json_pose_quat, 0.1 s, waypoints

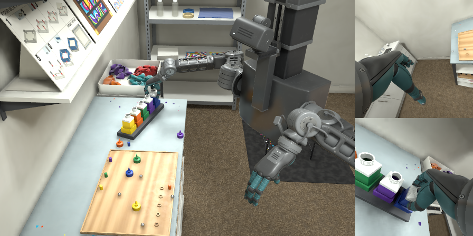R 149 -755 92, -1 -1 -100, 51 -86 0, 41, tips 14 18 124, 24 74 125, 6 74 125, -11 43 55. L 451 339 378, 1 0 -100, -100 0 -1, 96, tips 15 12 123, 21 -106 124, 4 -106 125, -13 -107 122. Base. Camera 1088 811 1103, -49 -69 -54, -81 58 0
{"right": {"position": [0.149, -0.755, 0.092], "rotation": [0.003, 0.965, 0.264, -0.006], "gripper": 0.041, "thumb": [0.014, 0.018, 0.124], "index": [0.024, 0.074, 0.125], "middle": [0.006, 0.074, 0.125], "ring": [-0.011, 0.043, 0.055]}, "left": {"position": [0.451, 0.339, 0.378], "rotation": [0.002, -0.708, 0.707, -0.003], "gripper": 0.096, "thumb": [0.015, 0.012, 0.123], "index": [0.021, -0.106, 0.124], "middle": [0.004, -0.106, 0.125], "ring": [-0.013, -0.107, 0.122]}, "base": [0.000, 0.000, 0.000]}

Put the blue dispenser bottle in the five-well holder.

{"right": {"gripper": 0.026, "thumb": [0.014, 0.021, 0.124], "index": [0.024, 0.073, 0.125], "middle": [0.006, 0.072, 0.125], "ring": [-0.010, 0.042, 0.057]}, "left": {"position": [0.452, 0.339, 0.378], "rotation": [0.000, -0.707, 0.707, 0.000]}}
